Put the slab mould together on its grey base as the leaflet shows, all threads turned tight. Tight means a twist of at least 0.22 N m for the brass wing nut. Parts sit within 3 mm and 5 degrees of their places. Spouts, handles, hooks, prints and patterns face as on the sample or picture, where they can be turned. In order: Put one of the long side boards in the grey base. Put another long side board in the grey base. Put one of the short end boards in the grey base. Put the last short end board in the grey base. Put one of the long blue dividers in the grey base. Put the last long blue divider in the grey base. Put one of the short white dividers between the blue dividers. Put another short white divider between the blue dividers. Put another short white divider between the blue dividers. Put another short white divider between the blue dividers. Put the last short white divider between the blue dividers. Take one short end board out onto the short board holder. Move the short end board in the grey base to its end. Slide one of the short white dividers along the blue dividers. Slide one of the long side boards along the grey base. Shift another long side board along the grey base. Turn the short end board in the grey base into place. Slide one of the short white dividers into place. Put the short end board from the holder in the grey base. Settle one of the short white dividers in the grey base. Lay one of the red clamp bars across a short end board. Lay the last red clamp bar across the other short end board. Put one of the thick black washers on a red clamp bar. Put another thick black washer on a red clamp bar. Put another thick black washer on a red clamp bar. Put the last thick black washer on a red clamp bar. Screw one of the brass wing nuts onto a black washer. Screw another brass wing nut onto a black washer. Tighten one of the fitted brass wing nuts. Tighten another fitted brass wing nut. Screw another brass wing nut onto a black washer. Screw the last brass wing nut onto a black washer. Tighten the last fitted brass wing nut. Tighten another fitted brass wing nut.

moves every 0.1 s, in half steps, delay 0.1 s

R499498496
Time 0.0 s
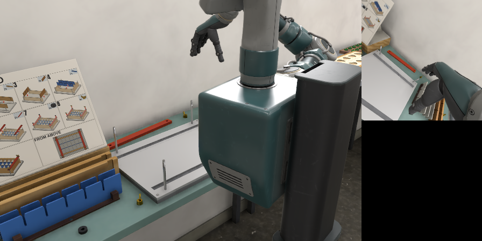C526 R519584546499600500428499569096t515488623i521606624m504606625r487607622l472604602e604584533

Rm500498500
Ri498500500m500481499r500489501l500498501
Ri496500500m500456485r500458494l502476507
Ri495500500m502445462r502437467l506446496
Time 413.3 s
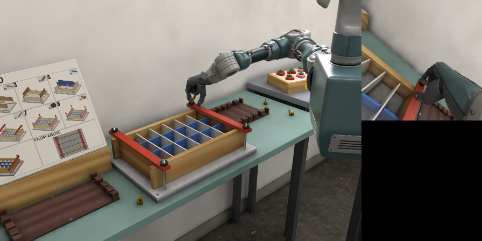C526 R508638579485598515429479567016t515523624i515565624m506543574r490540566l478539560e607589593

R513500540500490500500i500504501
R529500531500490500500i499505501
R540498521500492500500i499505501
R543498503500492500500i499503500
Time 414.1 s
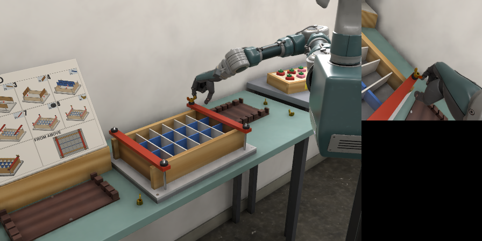C526 R516638585483598512420479556021t515523624i515575626m506543574r490540566l478539560e624586590

R480498471500490500500i500494499
R469498481500490500500
R464498492500490500500i501495500
R466500511500490500500
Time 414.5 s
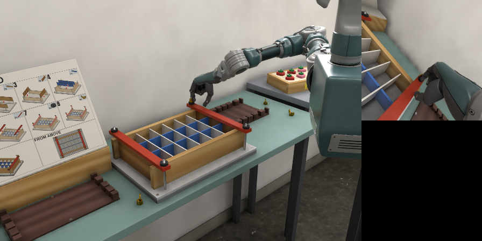C526 R513638579482598511416479550019t515523624i514570625m506543574r490540566l478539560e620587591

R473502527500490500500
R489502537500490500500i500503501
R506500540500490500500i500505501
R523498535500490500500i499505501
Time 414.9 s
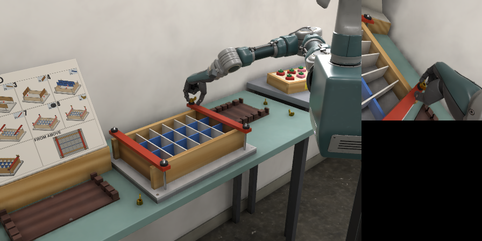C526 R507638583481598509412479543016t515523624i516565625m506543574r490540566l478539560e618587591

R536498527501492502500i499505500
R540498508501492502500i499503500e547494489
R539498490500492500500i499500499
R530498474500490500500i499497499
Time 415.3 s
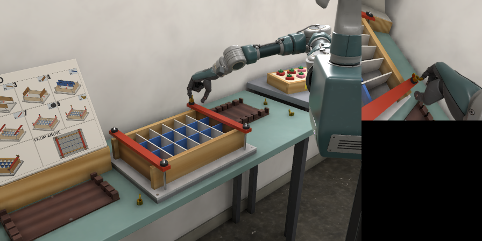C526 R513639589480598508410479537021t515523624i515574626m506543574r490540566l478539560e627585589

R518500465500490500500i500495499
R501500464500490500500i500494499
R485498467500490500500i501493499
R471498476500490500500i501493500
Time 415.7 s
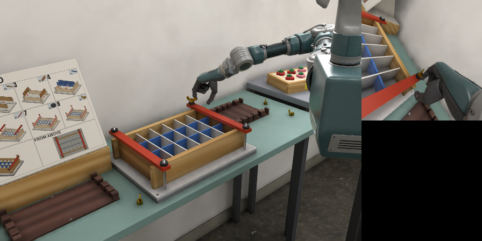C526 R517639583480598507407479531021t515523624i514574625m506543574r490540566l478539560e630585588

R464500486500488500500i501494500
R463500503500488500500
R469502520500490500500
R482502535500490500500i500504501
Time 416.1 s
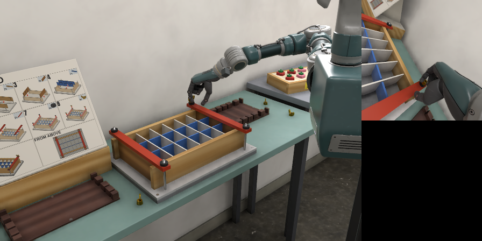C526 R511638581479598505405479523016t515523624i515565625m506543574r490540566l478539560e624586590

R498500540500490500500i500506501
R516498539500492500500i499506501
R531498532500492500500
R538498515502492499500i499502500
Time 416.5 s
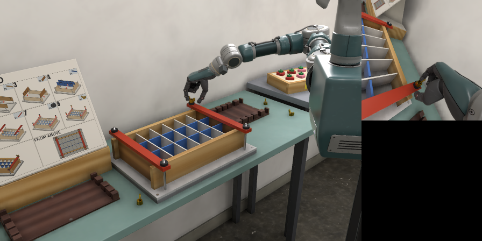C526 R509639588479598503404479516019t515523624i516570626m506543574r490540566l478539560e624585590

R539498498502492499500
R531498480500490500500i499497499
R521500468500490500500i499495499
R506500465500490500500i500494499
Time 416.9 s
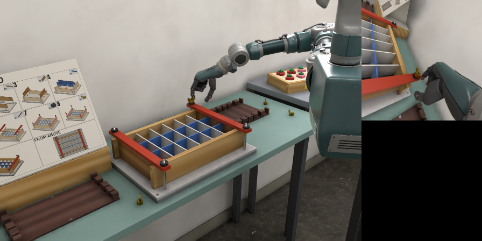C526 R516639589479598502403479509021t515523624i514575626m506543574r490540566l478539560e632583588

R490498463500490500500i501493499
R474498470500490500500
R464500480500490500500i501496500
R462502499500490500500
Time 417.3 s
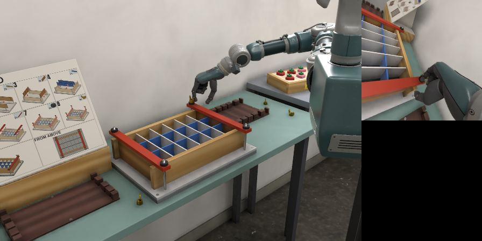C526 R515638583479598501402479503018t515523624i515568624m506543574r490540566l478539560e630584588

R466502517500490500500i500502501
R476502531500490500500i500504501
R489500539500490500500i499506501
R509498541500490500500i499506501
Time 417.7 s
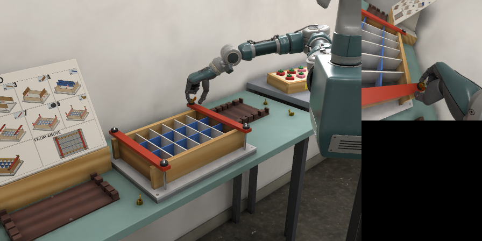C526 R508639585479598499402479495017t515523624i516566625m506543574r490540566l478539560e623585590

R525498534500490500500
R535498518500492500500i499501500
R537498505500492500500e529498493
R525498499i499496499e520504496
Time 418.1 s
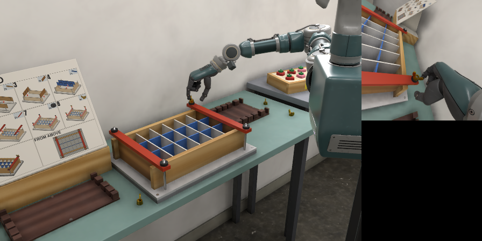C526 R512639592479598497403479487021t515523624i515575626m506543574r490540566l478539560e626585589

R507498496i500494499
R494494500i500493499
R487492504i500493499
R490492503i500494499
